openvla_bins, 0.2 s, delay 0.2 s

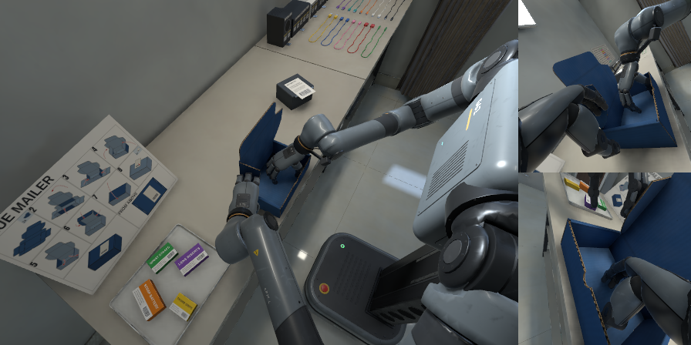R 94 15 876, 10 54 83, -98 21 -2, 61, tips 17 7 124, 27 86 125, 6 85 124, -16 86 121. L -17 70 733, 6 13 99, -2 99 -13, 62, tips 16 -7 124, 27 -87 125, 6 -85 124, -16 -86 121. Base. Camera 1565, -4 -55 -84

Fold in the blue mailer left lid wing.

128 128 128 128 128 128 187 128 128 128 128 128 128 128 128 128 128 128 128 125 114 142 128 128 128 167 128 128 128 128 129 128 128 127 128 128 128 128 128 128 128
